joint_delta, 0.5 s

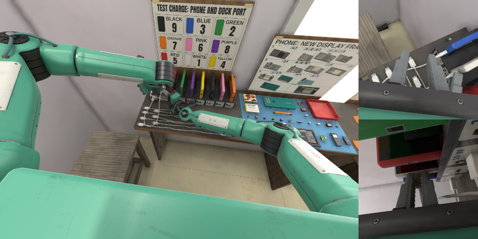R joints 57 10 -92 73 -65 -26 -142, 700 177 82, 68 73 0, 0 0 -100, 11. L joints 94 34 -108 108 -126 104 -50, 619 238 177, 41 58 -71, 82 -58 0, 28. Torso joints 650. Base. Camera 129 11 632, 58 8 -81, 14 -99 0

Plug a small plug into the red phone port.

R500498499497512495489511 L501501500502500501501500 B500500500
